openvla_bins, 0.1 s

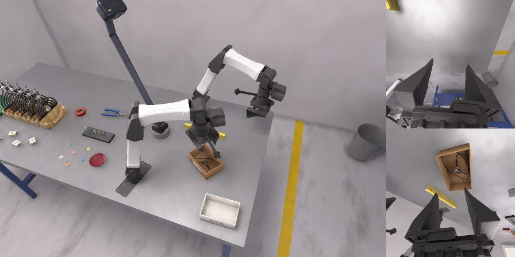R 69 83 1096, 9 45 89, -82 54 -19, 60. L 309 -90 1318, 4 67 75, 55 -63 54, 75. Camera 1056, -5 -66 -75

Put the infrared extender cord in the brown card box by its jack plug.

done
